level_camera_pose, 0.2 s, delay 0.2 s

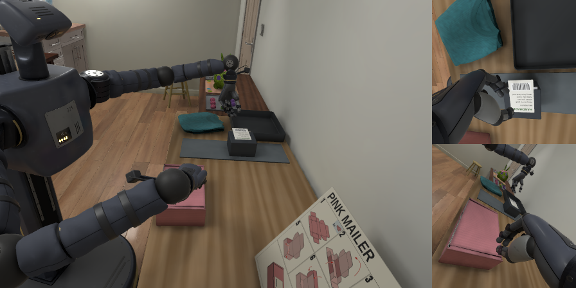R -41 499 592, 7 94 33, 19 -34 92, 3, tips 15 38 125, 24 55 126, 6 56 125, -10 40 67, -21 39 60. L 134 478 1149, 40 67 -62, 43 -74 -52, 30, tips 15 -25 124, 24 -70 126, 6 -69 125, -10 -40 66, -22 -39 60. Base. Camera 1428, 4 50 87, 100 -8 0
R490625398507594533519466592003t500500500i500500500m500500500r500500500l500500500 L533620537540567438543426448030t500500500i500500500m500500500r500500500l500500500 B500500500

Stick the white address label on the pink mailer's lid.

Ri500499500r499500499 L535624546534565432517425436030r500500499
